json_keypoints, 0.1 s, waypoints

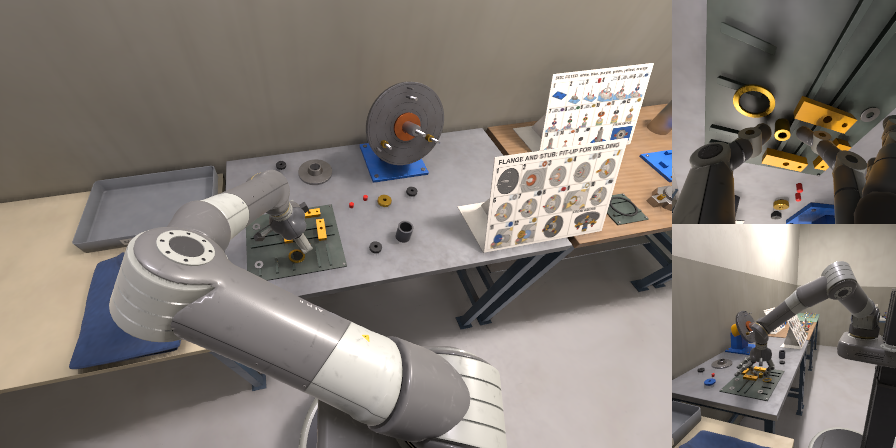R 541 265 896, 16 -19 -97, 86 50 5, 33, tips 0 -29 176, 30 124 157, 0 27 179, -30 124 157. Base. Head 0 54. Camera 13 157 1694, 59 0 -81, 0 -100 0
{"arm": {"points": [521.4, 287.3, 1012.2, 518.3, 251.3, 894.7, 564.2, 278.2, 897.3], "thumb": [0.0, -29.3, 176.0], "index": [30.3, 124.0, 157.3], "middle": [0.0, 27.3, 178.5], "ring": [-30.3, 124.4, 156.9]}, "base": [0.0, 0.0, 0.000], "head": [-0.001, 0.940]}

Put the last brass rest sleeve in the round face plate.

{"arm": {"points": [521.7, 286.2, 1012.6, 521.6, 253.2, 895.0, 560.9, 276.4, 897.4], "thumb": [0.0, -24.3, 176.0], "index": [30.3, 124.2, 157.1], "middle": [0.0, 21.3, 178.5], "ring": [-30.3, 124.5, 156.8]}, "base": [-0.4, 0.0, 0.000]}
